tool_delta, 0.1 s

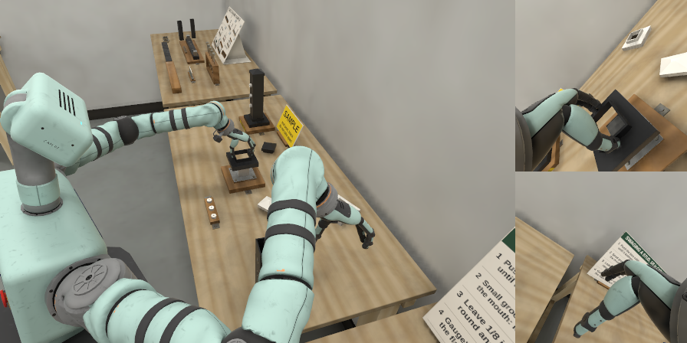R 163 517 447, 0 100 0, 100 0 -2, 81, tips 13 -10 103, 18 89 104, 3 90 105. L -53 734 1044, 0 100 0, -96 0 -28, 53, tips 13 -7 105, 17 -72 105, 3 -73 105. Base. Camera 850, 0 61 79, 100 -1 0

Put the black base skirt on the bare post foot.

R500500500t500500500 L500500504500500500485t501478497i500515499m500508499 B500500500
